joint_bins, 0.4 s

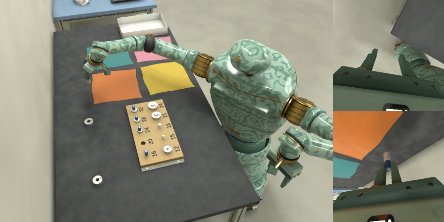R joints 143 84 -107 81 -155 114 -154, 506 -698 126, 16 -48 -86, 95 31 1, 14. L joints 139 65 -92 118 162 -134 86, 460 299 153, -1 1 -100, -34 -94 -1, 57. Torso joints 126. Base. Camera 1147 353 1078, -53 -44 -72, -64 77 0

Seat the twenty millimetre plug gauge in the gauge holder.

122 126 133 177 123 149 147 0 128 128 128 128 128 128 128 133 128 128 128 128
